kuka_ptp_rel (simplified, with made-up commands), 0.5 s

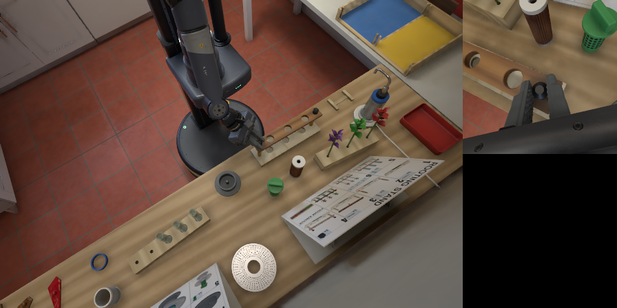R joints 17 31 117 -100 -32 -126, 473 -7 941, 51 39 -77, 61 -79 0, 19. Torso joints 530. Base. Camera 820 -246 1815, -39 14 -91, 53 84 -10

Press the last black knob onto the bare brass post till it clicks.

PTP_REL {A1 0.02, A2 1.54, A3 0.08, A4 2.38, A5 0.21, A6 -2.81}
GRIP(32.9)
